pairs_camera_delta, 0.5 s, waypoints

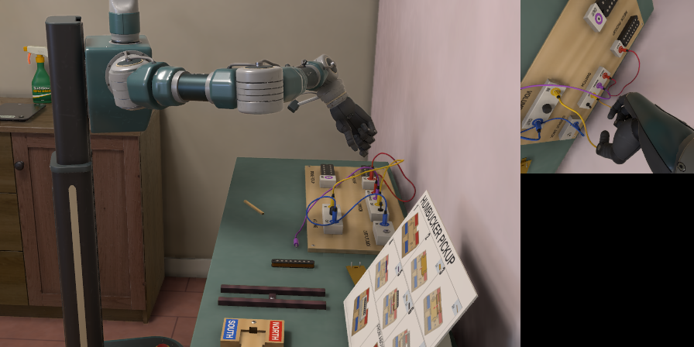R 246 -48 1731, 29 81 -51, 53 30 79, 13, tips 18 27 106, 17 67 108, 6 44 74, -10 40 66, -21 39 60. Base. Camera 713, 2 -94 -34

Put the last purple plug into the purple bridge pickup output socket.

position x=-45 y=+29 z=-38 rotation rx=-2.8 ry=-31.6 rz=+13.3 grip=-1 thumb thumb_x=+0 thumb_y=+0 thumb_z=+0 index index_x=+0 index_y=+0 index_z=+0 middle middle_x=+0 middle_y=+0 middle_z=+0 little little_x=+0 little_y=+0 little_z=-1 | base forward=+0 left=+0 turn_left=+0.0
